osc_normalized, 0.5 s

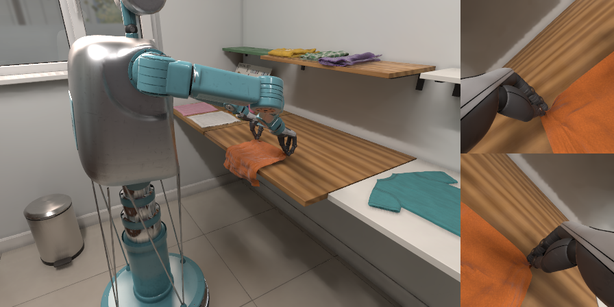R 619 -108 815, 9 0 -100, 100 0 9, 0, tips 13 47 123, 22 49 125, 4 48 125. L 618 113 815, 8 -7 -99, -100 0 -8, 0, tips 11 -42 124, 21 -44 123, 5 -50 125. Base. Camera -143 -979 1328, 44 80 -41, 87 -49 -2

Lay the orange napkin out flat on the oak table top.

[0.224, 0.002, -0.002, -0.001, -0.011, 0.001, 1.00, 0.000, 0.000, 0.000, 0.000, 0.000, 0.000, 0.000, 0.000, 0.000, 0.219, 0.001, -0.003, -0.003, -0.035, -0.001, 1.00, 0.000, 0.000, 0.000, 0.000, 0.000, 0.000, 0.000, 0.000, 0.000, 0.000, 0.000, 0.000]
